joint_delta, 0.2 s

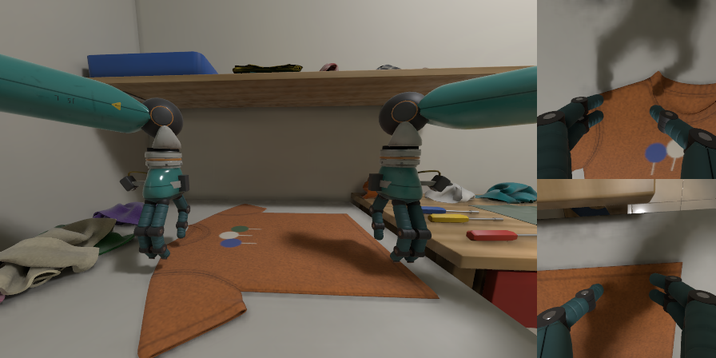R joints 89 69 -64 104 84 -86 -121, 512 -233 804, 1 -1 -100, -100 6 -1, 59, tips 0 -38 146, 12 37 147, -12 37 147. L joints 99 64 -76 98 -91 81 54, 526 196 800, -1 0 -100, 100 -5 -1, 59, tips 0 39 145, 12 -37 146, -12 -38 146. Torso joints 391. Base. Head 0 9. Camera 189 0 975, 99 0 -15, 0 -100 0

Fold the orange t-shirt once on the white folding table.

R497498499501497502502501t500500500i500500500m500500500 L498497499499497498500501t500500500i500499500m500499500
